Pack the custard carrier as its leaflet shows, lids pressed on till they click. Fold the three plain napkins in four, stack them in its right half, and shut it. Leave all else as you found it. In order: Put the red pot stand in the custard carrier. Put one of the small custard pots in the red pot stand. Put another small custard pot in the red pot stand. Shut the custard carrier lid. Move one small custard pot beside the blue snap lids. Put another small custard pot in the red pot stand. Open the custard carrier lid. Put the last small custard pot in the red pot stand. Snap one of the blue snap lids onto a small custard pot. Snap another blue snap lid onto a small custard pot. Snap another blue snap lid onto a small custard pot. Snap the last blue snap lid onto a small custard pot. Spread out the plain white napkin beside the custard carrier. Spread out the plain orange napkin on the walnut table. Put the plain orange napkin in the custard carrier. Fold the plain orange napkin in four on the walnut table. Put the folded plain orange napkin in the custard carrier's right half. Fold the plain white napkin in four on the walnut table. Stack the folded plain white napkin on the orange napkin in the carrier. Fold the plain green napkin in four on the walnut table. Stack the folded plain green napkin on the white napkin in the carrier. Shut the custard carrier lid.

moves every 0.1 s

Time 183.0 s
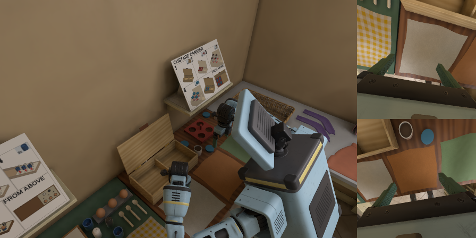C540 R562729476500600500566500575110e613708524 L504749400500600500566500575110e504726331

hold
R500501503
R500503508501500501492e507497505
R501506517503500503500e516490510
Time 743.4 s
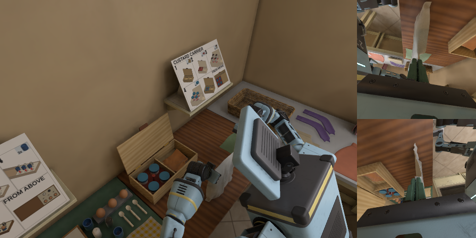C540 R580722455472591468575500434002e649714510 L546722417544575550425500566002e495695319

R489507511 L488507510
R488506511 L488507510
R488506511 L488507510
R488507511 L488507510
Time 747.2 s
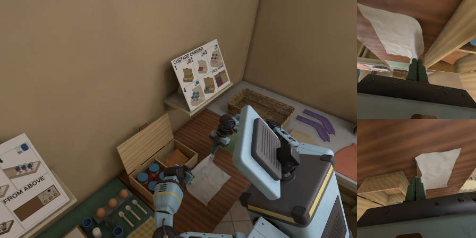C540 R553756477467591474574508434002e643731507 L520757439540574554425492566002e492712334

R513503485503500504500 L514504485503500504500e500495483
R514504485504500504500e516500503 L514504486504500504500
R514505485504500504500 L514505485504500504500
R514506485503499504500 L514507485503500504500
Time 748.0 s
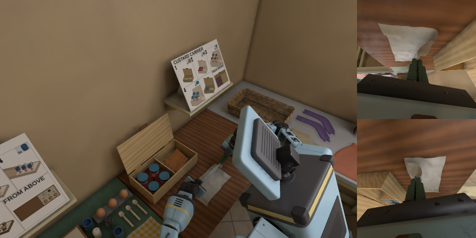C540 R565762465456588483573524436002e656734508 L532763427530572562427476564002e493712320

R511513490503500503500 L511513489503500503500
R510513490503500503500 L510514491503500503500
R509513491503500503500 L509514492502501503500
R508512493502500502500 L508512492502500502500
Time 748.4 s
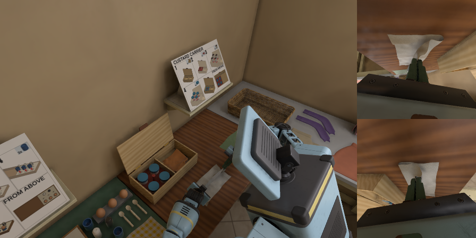C540 R569768461452587487571530437002e660737507 L536769423527571565428470563002e493715317

R507511493501500502500 L507511493502500502500e501504496
R506510494501500502500 L506511494501500502500
R505510495 L505510496501500501500
R504508496501500501500 L504508497501500501500
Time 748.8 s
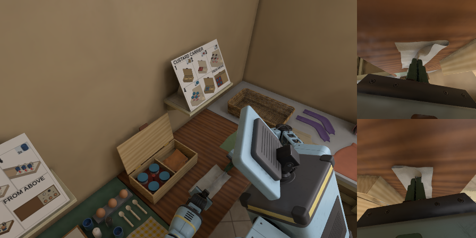C540 R572773458450586488571533437002e664740506 L539774421525570567429467562002e494718315

R503507497502500501500 L503507497e501510497
R502505498 L502505497e501509496
R501503499 L501503498500500501500e501508497
R501501499
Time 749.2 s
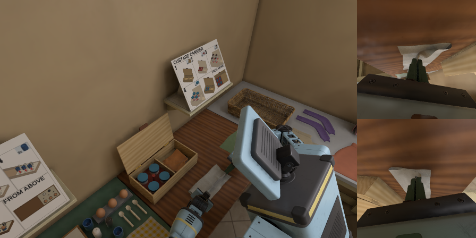C540 R573775457449586489570534438002e664741506 L540776420525570567429466562002e494722314

hold
L500500500
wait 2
R499498501 L499498501500500499500
R497496503499500500500 L498496502
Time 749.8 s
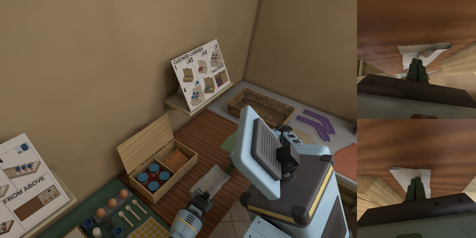C540 R573774458449586489570534438002e664741506 L539775420525570567429467562002e494722314

R495492505498500499500 L496492504499500498500
R494489507498500498500 L494488506498500498500
R492486508498500497500 L492486508497500497500
R491484509497500497500 L491485509497500497500
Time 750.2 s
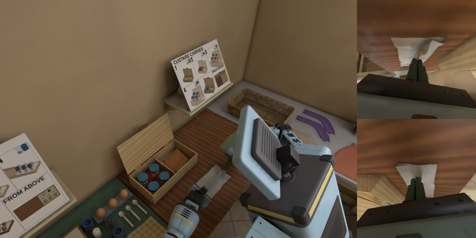C540 R569769461452587486572529436002e662738507 L537770423528571564428471563002e494718316

R491485509497500497500 L490485509497500497500
R490486510497500497500 L490485509497500496500
R488488511497500497500 L489487511497500496500
R487489512497500496500 L487489512497500496500e499492512
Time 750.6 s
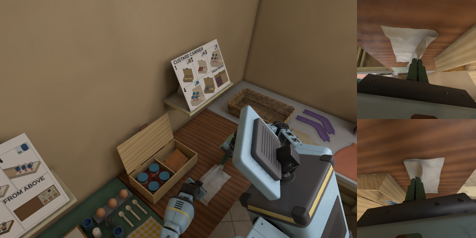C540 R565763465457588481573522435002e657736508 L532764427532572561426478564002e493715319

R486490513496500496500 L486490513497500496500
R486492514496500496500 L486491513497500496500
R486493514497500497500 L486493513497500496500
R486492514497500497500 L486493513497500496500
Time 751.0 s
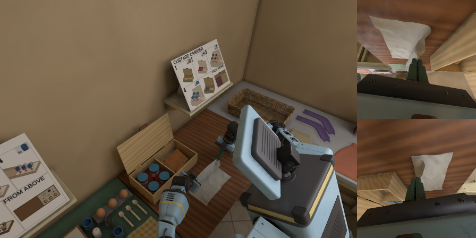C540 R559759471462589476574514435002e651733508 L525760433537573558425486565002e492714325

R486495514497500496500 L486494513497500497500
R486497513498500496500 L487496513497500497500
R487499513498501497500 L487499512497500497500
R488501512498501498500 L487501511498500498500
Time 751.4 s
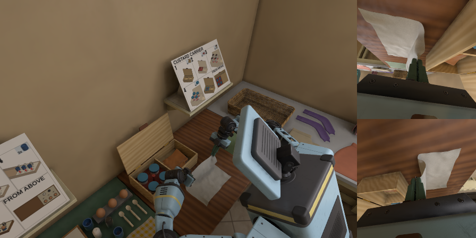C540 R553758477467590473575507434002e644732507 L520759439540574554425493566002e492714331

R489502510498500498500 L489501510498500498500
R492502508 L491502508
R497502503 L496503503
R502502498 L502503498
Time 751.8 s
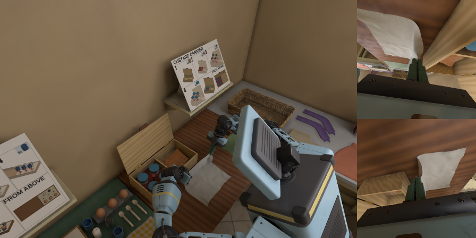C540 R550759479468590471575505434002e641732506 L517760441542574553425495566002e492715335

R507503494501500501500 L507503493501500501500e499497491
R510504491502500502500e511500503 L509504491502500503500
R511504489502500503500 L511504489503500503500
R512503488503500504500 L512503489503500503500
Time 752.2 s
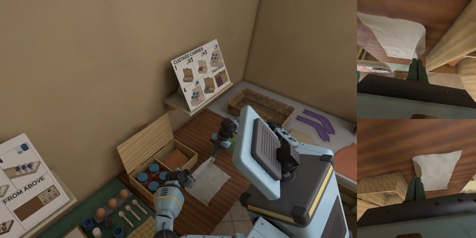C540 R554760475465590474575510434002e645732507 L521761437539573556425490566002e492714331

R513508487503500503500 L513508487503500503500
R513507488503500503500 L512506488503500504500
R513507487503500504500 L513507487503500504500
R513507487503500504500 L513507488504500504500
